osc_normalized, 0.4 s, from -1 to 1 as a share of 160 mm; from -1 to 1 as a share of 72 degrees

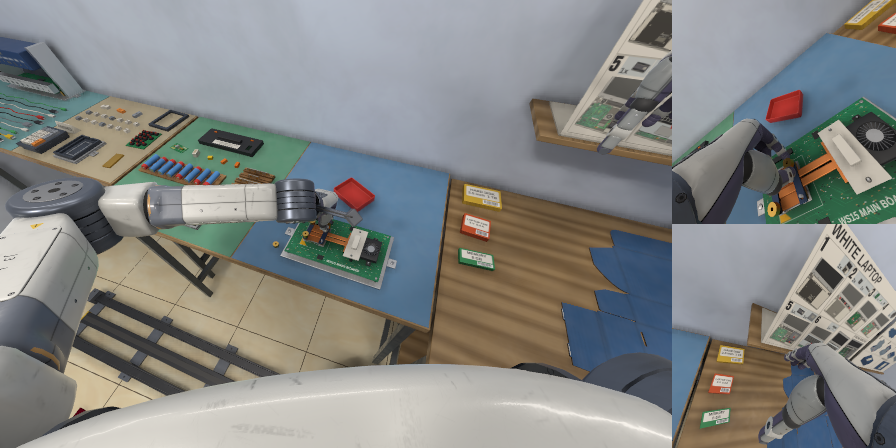R 410 -449 367, 0 0 -100, 62 -79 0, 96, tips 15 -12 123, 21 106 124, 4 106 125, -13 107 122, -28 104 102. L 498 -17 61, 0 0 -100, -92 40 0, 3, tips 15 -34 124, 16 -59 126, 7 -45 62, -10 -43 56, -22 -41 51. Base. Head -5 54. Camera 123 -6 575, 59 -5 -81, -9 -100 0

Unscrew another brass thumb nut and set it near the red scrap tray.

[0.000, 0.000, 0.000, 0.000, 0.000, 0.000, -1.00, 0.000, 0.000, 0.000, 0.000, 0.000, 0.000, 0.000, 0.000, 0.000, 0.000, 0.000, 0.000, 0.000, 0.000, 0.000, 0.000, -0.004, 0.001, -0.005, 0.005, 0.705, 1.00, 0.000, 0.000, 0.000, 0.000, 0.000, 0.000, 0.000, 0.000, 0.000, 0.000, 0.000, 0.000, 0.000, 0.000, 0.000, 0.000, 0.000, 0.000, 0.000, 0.000]
